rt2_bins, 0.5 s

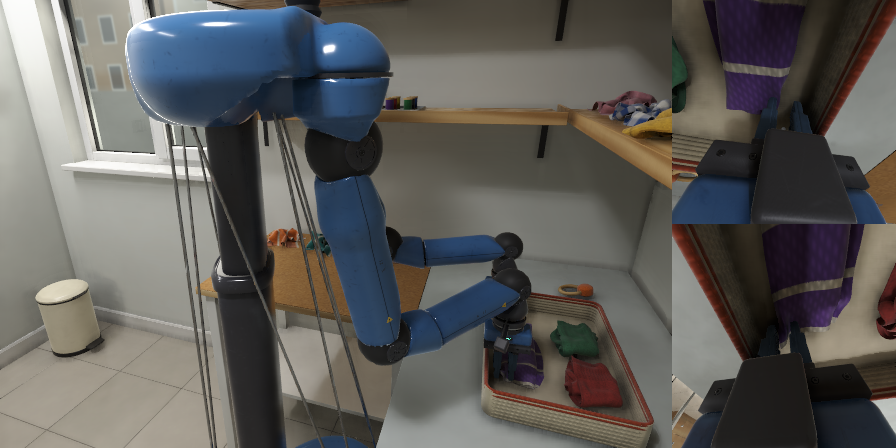R 459 -76 809, 4 -1 -100, 91 -40 4, 19. L 549 127 807, 4 -1 -100, -91 41 -4, 22. Base. Camera 26 -806 1460, 6 94 -35, 100 -8 -2

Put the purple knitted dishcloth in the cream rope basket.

0 130 127 149 126 125 128 177 129 127 149 127 125 128 177 128 128 128
